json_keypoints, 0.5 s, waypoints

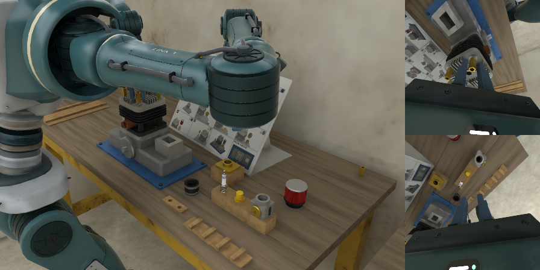R 322 -331 263, 1 0 -100, -60 -80 0, 22. L 311 31 229, 16 16 -97, -70 71 0, 21. Base. Camera -237 -821 619, 61 65 -46, 73 -69 0
{"right": {"points": [321.2, -330.8, 382.7, 334.8, -314.4, 262.7, 309.8, -347.8, 262.6]}, "left": {"points": [291.3, 11.9, 346.4, 296.0, 45.4, 229.4, 325.1, 16.1, 229.4]}, "base": [0.0, 0.0, 0.000]}

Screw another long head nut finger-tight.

{"right": {"points": [321.2, -330.7, 382.7, 334.8, -314.3, 262.7, 309.8, -347.8, 262.6]}, "left": {"points": [312.6, 31.9, 350.7, 304.3, 39.4, 230.8, 320.0, 23.9, 230.7]}}
